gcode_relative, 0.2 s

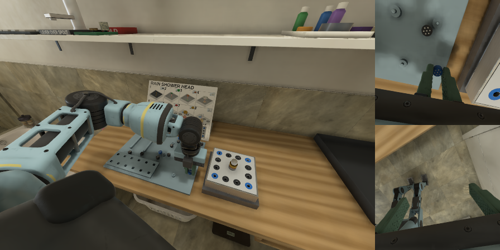R 315 -386 316, 0 0 -100, 0 -100 0, 110. L 443 208 53, 0 0 -100, 27 -96 0, 16. Base. Head 32 36. Camera 164 47 517, 69 43 -59, 53 -85 0

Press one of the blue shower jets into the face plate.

T2 G91 G1 X15.3 Y-7.9 Z23.1 A0.0 B0.0 C-0.3 S0.0
